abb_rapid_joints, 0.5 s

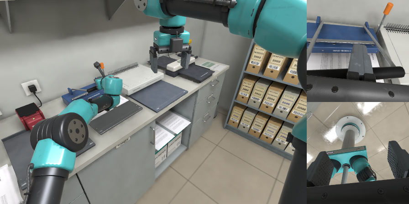R joints -24 13 83 -18 92 24, 524 -231 431, 0 0 -100, 0 -100 0, 94. L joints -19 69 53 -114 46 112, 961 3 204, 92 32 -24, 34 -94 4, 0. Camera 54 -27 639, 79 -25 -57, -30 -95 0
T_ROB_R: MoveAbsJ [-23.7,13.1,83.2,-18.3,91.9,24.4], vmax, fine, tool0;
T_ROB_R: g_MoveTo 94.0;
T_ROB_L: MoveAbsJ [-18.8,69.1,52.9,-114.0,46.0,112.0], vmax, fine, tool0;
T_ROB_L: g_MoveTo 0.0;

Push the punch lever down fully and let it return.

T_ROB_R: MoveAbsJ [-23.7,13.2,83.1,-18.3,91.9,24.4], vmax, fine, tool0;
T_ROB_L: MoveAbsJ [-18.7,70.4,54.7,-106.0,44.1,109.9], vmax, fine, tool0;
